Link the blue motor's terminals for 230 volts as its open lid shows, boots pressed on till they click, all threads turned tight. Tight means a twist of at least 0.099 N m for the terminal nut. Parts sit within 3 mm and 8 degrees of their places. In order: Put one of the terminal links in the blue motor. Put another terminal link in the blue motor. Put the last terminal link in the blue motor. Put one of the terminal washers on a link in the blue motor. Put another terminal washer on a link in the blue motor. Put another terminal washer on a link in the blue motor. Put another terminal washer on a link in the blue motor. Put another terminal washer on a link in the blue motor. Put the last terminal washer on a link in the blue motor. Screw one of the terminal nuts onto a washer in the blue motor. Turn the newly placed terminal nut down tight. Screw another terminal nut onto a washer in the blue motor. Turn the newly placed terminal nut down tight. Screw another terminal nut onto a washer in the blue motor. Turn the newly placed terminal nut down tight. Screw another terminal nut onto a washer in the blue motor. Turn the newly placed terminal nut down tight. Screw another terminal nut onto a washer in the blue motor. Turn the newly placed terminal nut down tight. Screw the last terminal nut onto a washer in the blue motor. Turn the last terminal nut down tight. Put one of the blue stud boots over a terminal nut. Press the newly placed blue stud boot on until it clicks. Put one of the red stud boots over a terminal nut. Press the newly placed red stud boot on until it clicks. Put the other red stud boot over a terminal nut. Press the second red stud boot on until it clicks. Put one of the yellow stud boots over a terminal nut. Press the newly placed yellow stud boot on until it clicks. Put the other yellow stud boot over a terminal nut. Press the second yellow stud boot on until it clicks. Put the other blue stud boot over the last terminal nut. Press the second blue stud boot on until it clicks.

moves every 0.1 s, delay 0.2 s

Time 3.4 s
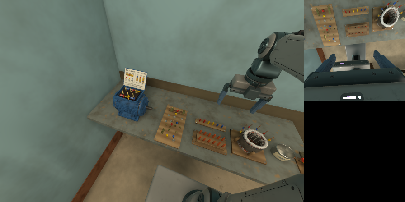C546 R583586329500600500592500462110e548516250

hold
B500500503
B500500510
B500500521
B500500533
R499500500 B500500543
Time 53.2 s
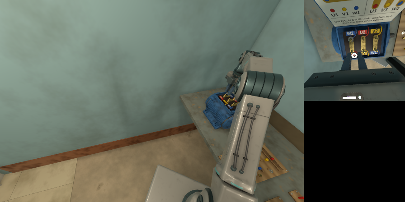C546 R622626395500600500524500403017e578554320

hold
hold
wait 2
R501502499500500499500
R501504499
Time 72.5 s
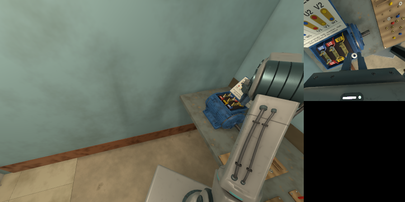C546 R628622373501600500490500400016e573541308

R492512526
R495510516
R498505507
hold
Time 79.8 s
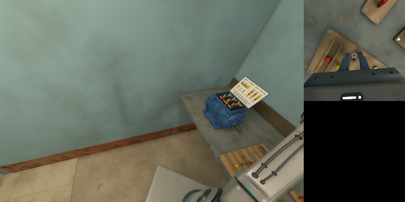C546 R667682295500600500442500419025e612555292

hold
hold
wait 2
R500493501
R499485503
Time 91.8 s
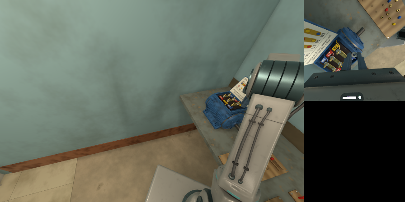C546 R629623369501600499461500408016e571540308

R496510513501492500500
R498507505500496500500
hold
hold
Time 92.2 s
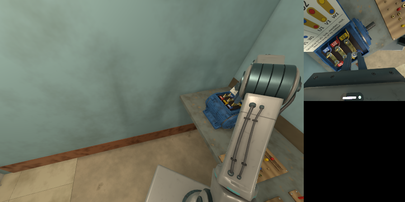C546 R626627376501600500473500404016e572543311

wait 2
R500500500
R500502500
R499504501
R499506501
R500506500
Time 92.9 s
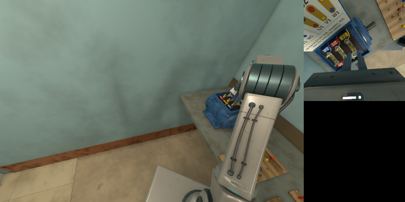C546 R626627376501600500473500404016e572544312

R500505499
R500505500
R500506500
R500506500
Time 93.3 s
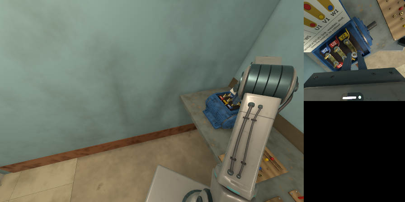C546 R626629376501600500473500404016e572544312

R500506500
R500505500
R500505500
R500505500
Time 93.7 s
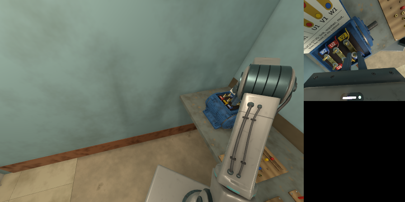C546 R626632376501600500473500404016e572545313

R500506500
R500505500
R501503500
hold
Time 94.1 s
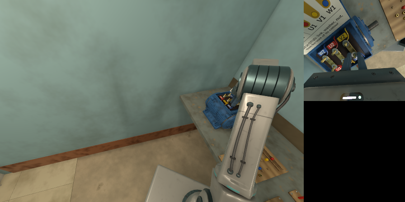C546 R626634376501600500473500404016e573545313

hold
R500501500500500500510
R500501500500500500509
hold
hold
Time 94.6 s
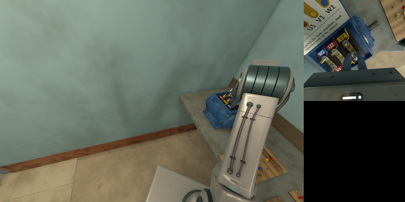C546 R626634376501600500473500404025e573545314

hold
hold
R500494499
R500486499500499500500
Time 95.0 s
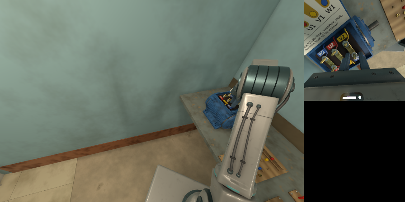C546 R626634376501600500473500404025e573545314

R501474497501497500500
R502468491500494500496
R505474474500488500500
R507488458500482500500
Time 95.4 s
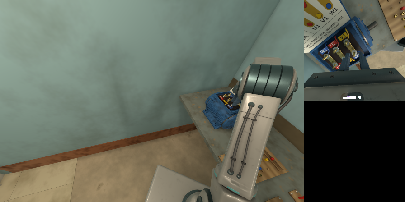C546 R627625374501600500477501403021e572542310

R509504449500477500500
R509515450500472500500
R508524453499468500500
R508527454499466500500
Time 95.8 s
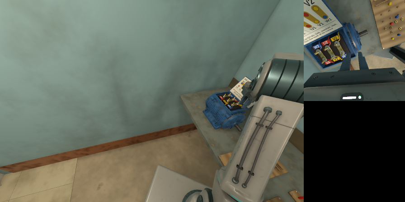C546 R630625356501600501508501400021e573533298

R508530455499463500500
R508533457500462501500
R507536460500461501500
R507538461500461500500
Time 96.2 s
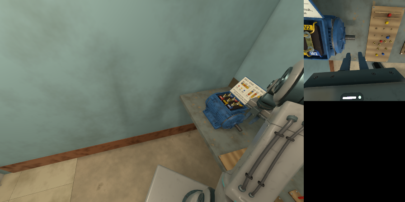C546 R633636340501600500550500413021e578530290

R506540464500462500500
R506541466500464500500
R505543470500467500500
R504544474500469500500
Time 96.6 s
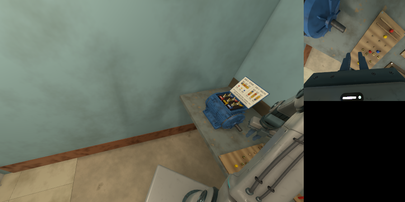C546 R636652324500600501588500452021e587532286

R503541481500474500500
R503535487500479500500
R501526493500485500500
R500517497500490499500
